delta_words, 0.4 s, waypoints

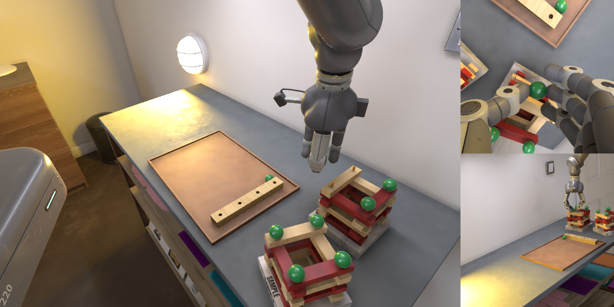R 173 367 458, 2 100 7, 38 -8 92, 21, tips 0 -22 175, 30 17 177, 0 22 178, -30 17 177. Base. Camera 531, -4 60 80, 100 6 0

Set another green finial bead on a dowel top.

R right 78 up 20 near 2 tipaway 1 close 15t500505498i500500500m500494498r500500500 B500500500
